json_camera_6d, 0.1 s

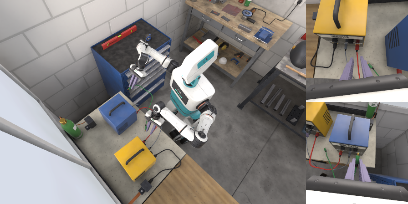R -167 -120 1289, -39 72 57, -71 -63 31, 13. L -26 214 1211, -25 71 66, -80 -53 27, 26. Base. Camera 1314, 4 -48 -87
{"right": {"position": [-0.167, -0.120, 1.289], "rotation": [-0.589, 0.282, -0.758, -0.708, -0.632, 0.315], "gripper": 0.013}, "left": {"position": [-0.026, 0.214, 1.211], "rotation": [-0.540, 0.459, -0.706, -0.802, -0.533, 0.268], "gripper": 0.026}, "base": [0.000, 0.000, 0.000]}

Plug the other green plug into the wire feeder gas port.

{"right": {"position": [-0.167, -0.120, 1.289], "rotation": [-0.588, 0.283, -0.757, -0.708, -0.633, 0.314], "gripper": 0.000}, "left": {"position": [-0.063, 0.200, 1.247], "rotation": [-0.540, 0.458, -0.707, -0.800, -0.539, 0.262], "gripper": 0.026}, "base": [0.000, 0.000, 0.000]}
